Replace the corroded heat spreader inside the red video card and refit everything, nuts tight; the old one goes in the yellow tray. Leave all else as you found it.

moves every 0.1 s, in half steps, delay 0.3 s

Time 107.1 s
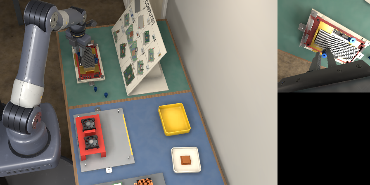C553 R452849567500600500576500435020e432735506

R494500498500382500500
R494500498500382500500
R495500496500382500500
R495500496500382500500
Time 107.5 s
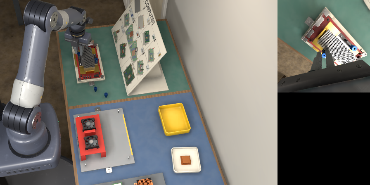C553 R452848567500600500598500479014e432735505

R495500495500382500500
R495500495502382501500
R497500495502396501510
R499500498500478500506
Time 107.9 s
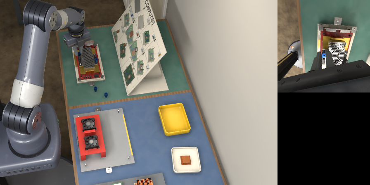C553 R451848567500600500577500563014e431735505

R502498501500564500500
R504498501500606500500
R504498501500612500500
R504498501500612500500
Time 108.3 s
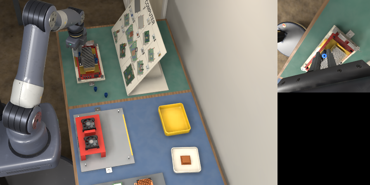C553 R450849566500600500547500588020e431735505

R504498499500612500500
R504500499500610500500
R505500497500612500500
R505498497500612500500
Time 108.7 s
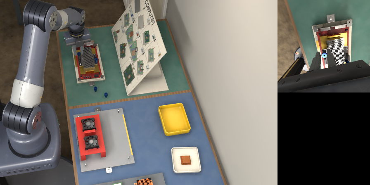C553 R451848567500600500597500524020e431735505

R503498497500604500500
R501498498500566500500
R501498498
hold
